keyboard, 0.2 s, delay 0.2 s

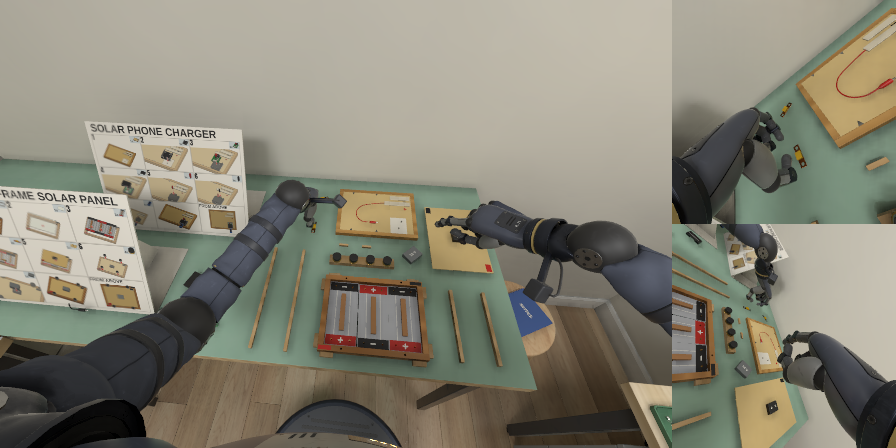R 273 487 341, -5 94 34, -71 -27 65, 0, tips 32 78 94, 29 109 121, 5 40 64, -10 37 59, -22 38 54. L -70 635 525, 0 100 0, -9 0 -100, 13, tips 18 -28 107, 18 -67 108, 6 -44 74, -10 -40 66, -21 -39 60. Base. Camera 677, 0 79 62, 100 0 0

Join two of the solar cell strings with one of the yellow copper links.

L> x1
